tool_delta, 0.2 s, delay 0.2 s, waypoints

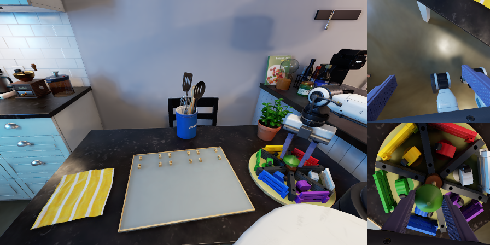R 422 420 425, -1 100 -1, 67 0 -74, 52. L -362 327 22, 0 100 0, 74 0 67, 128. Base. Head -42 31. Camera 527, 0 51 86, 100 0 0

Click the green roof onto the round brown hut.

R522509522500501500490 L499500500 B500500500
